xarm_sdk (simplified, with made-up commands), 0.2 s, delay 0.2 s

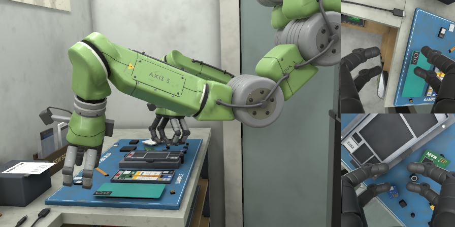R 414 -100 46, 10 16 -98, 82 -57 -1, 26, tips 18 -21 131, 18 21 131, -18 21 131, -18 -21 131. L 515 282 99, 29 -20 -94, 18 -95 26, 66, tips 18 46 147, 18 -36 138, -18 -36 138, -18 36 138. Base. Camera 195 910 349, 19 -96 -19, -98 -19 -5
right.set_servo_cartesian([414.0, -99.9, 46.4, -179.2, -11.0, 54.9])
right.set_gripper_position(174)
right.move_thumb(18.4, -20.7, 130.7)
right.move_index(18.4, 21.1, 130.8)
right.move_middle(-18.4, 20.8, 130.8)
right.move_ring(-18.4, -20.8, 130.6)
left.set_servo_cartesian([515.0, 282.4, 99.1, 164.7, -13.6, 14.5])
left.set_gripper_position(444)
left.move_thumb(18.4, 45.6, 146.6)
left.move_index(18.4, -36.2, 137.8)
left.move_middle(-18.4, -36.2, 137.8)
left.move_ring(-18.4, 36.2, 137.8)
base.move(0.0, 0.0, 0.0)

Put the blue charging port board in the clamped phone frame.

right.set_servo_cartesian([378.7, -117.1, 34.4, -180.4, -14.2, 70.4])
right.move_thumb(18.4, -20.5, 130.7)
right.move_index(18.4, 21.2, 130.7)
right.move_middle(-18.4, 20.6, 130.7)
right.move_ring(-18.4, -20.6, 130.5)
left.set_servo_cartesian([514.7, 282.4, 99.4, 164.8, -13.7, 14.5])
left.set_gripper_position(372)
left.move_thumb(18.4, 35.3, 134.5)
left.move_index(18.4, -34.9, 135.2)
left.move_middle(-18.4, -34.9, 135.2)
left.move_ring(-18.4, 34.9, 135.2)
